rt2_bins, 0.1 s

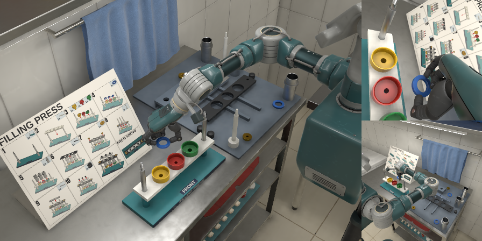R 492 183 124, 0 -1 -100, 63 78 -1, 24, tips 16 20 106, 16 74 107, 6 44 64, -10 43 57, -22 41 52. Base. Camera -121 808 1036, 48 -55 -68, -76 -65 -1

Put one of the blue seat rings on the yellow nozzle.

0 118 141 126 128 128 126 232 128 128 128 128 128 128 128 128 128 128 128 128 128 128 128 128 128 128
